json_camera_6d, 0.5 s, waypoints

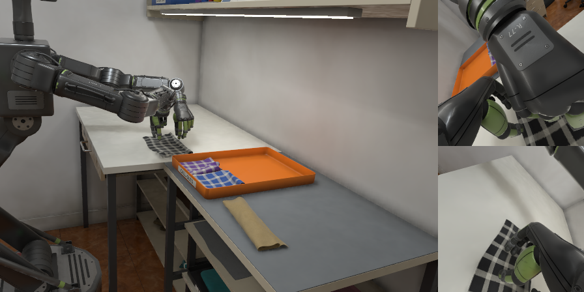R -272 -48 1627, -3 95 32, -41 -31 86, 35, tips 13 7 124, 21 57 125, 4 57 126, -10 40 66, -21 39 59. L -172 -47 1641, -7 95 30, -42 -30 86, 35, tips 13 -7 124, 21 -57 126, 4 -57 125, -10 -40 66, -22 -39 59. Base. Camera 1318, 7 -95 -30
{"right": {"position": [-0.272, -0.048, 1.627], "rotation": [-0.911, 0.107, -0.398, -0.411, -0.308, 0.858], "gripper": 0.035, "thumb": [0.013, 0.007, 0.124], "index": [0.021, 0.057, 0.125], "middle": [0.004, 0.057, 0.126], "ring": [-0.010, 0.040, 0.066], "little": [-0.021, 0.039, 0.059]}, "left": {"position": [-0.172, -0.047, 1.641], "rotation": [-0.905, 0.065, -0.421, -0.420, -0.297, 0.857], "gripper": 0.035, "thumb": [0.013, -0.007, 0.124], "index": [0.021, -0.057, 0.126], "middle": [0.004, -0.057, 0.125], "ring": [-0.010, -0.040, 0.066], "little": [-0.022, -0.039, 0.059]}, "base": [0.000, 0.000, 0.000]}

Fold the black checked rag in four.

{"right": {"position": [-0.269, -0.016, 1.637], "rotation": [-0.911, 0.107, -0.398, -0.411, -0.308, 0.858], "gripper": 0.035, "thumb": [0.013, 0.007, 0.124], "index": [0.021, 0.057, 0.125], "middle": [0.004, 0.058, 0.126], "ring": [-0.010, 0.040, 0.065], "little": [-0.021, 0.039, 0.059]}, "left": {"position": [-0.176, -0.015, 1.650], "rotation": [-0.905, 0.065, -0.421, -0.420, -0.297, 0.857], "gripper": 0.035, "thumb": [0.013, -0.007, 0.124], "index": [0.021, -0.057, 0.125], "middle": [0.004, -0.058, 0.126], "ring": [-0.010, -0.040, 0.066], "little": [-0.021, -0.039, 0.059]}, "base": [0.000, 0.000, 0.000]}
